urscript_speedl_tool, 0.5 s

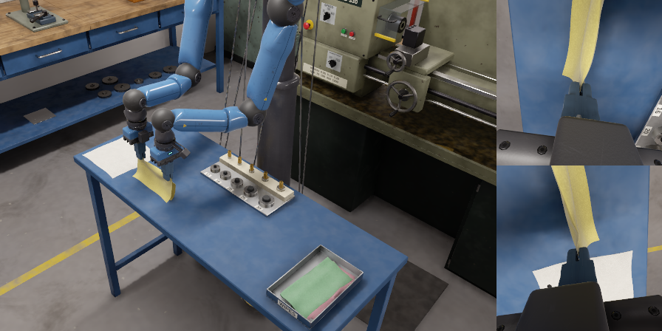R -361 1049 1469, 0 100 -1, -73 -1 -68, 2. L -247 1048 1348, 0 100 0, 73 0 68, 2. Base. Camera 1141, 2 59 80, 100 -3 0

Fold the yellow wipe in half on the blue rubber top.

speedl(in_tool([-0.001, -0.054, 0.041, 0.00, 0.00, 0.00]), a=5) # right
rq_move(255) # right
speedl(in_tool([0.000, 0.053, 0.044, 0.00, 0.00, 0.00]), a=5) # left
rq_move(255) # left
set_base([0.000, 0.000, 0.000])
